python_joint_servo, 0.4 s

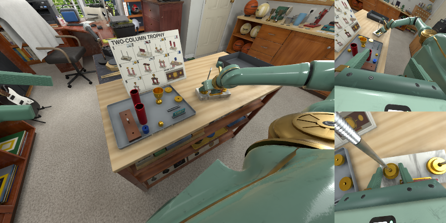R joints 71 98 -81 118 59 -52 -102, 473 -526 51, 61 -22 -76, -35 -94 -1, 45. L joints 72 32 -26 112 -94 96 -45, 429 58 328, -17 -92 -37, -98 12 15, 110. Torso joints 244. Camera 170 -45 455, 54 -38 -76, -58 -82 0
right.servo_j([1.246, 1.702, -1.407, 2.065, 1.021, -0.907, -1.773])
right.gripper.move(0.045)
left.servo_j([1.248, 0.562, -0.460, 1.961, -1.639, 1.679, -0.787])
left.gripper.move(0.110)
torso.move(0.244)

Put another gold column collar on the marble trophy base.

right.servo_j([1.248, 1.702, -1.402, 2.063, 1.028, -0.911, -1.777])
